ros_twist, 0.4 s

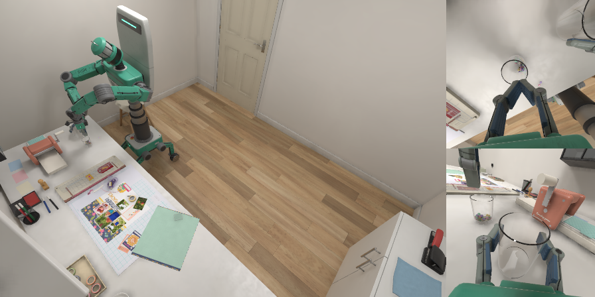R 535 11 808, 63 75 -18, 77 -64 0, 64. L 502 158 856, 0 0 -100, -35 -94 0, 0. Base. Camera 700 1708 2104, -52 -44 -73, -70 71 7

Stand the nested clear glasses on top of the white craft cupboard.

right_twist: {linear: {x: 0.000, y: 0.000, z: 0.000}, angular: {x: 0.00, y: 0.00, z: 0.00}}
right_gripper: {position: 0.050}
left_twist: {linear: {x: 0.034, y: 0.011, z: -0.001}, angular: {x: 0.00, y: 0.01, z: -0.67}}
left_gripper: {position: 0.000}
cmd_vel: {linear: {x: 0.000, y: 0.000}, angular: {z: 0.000}}
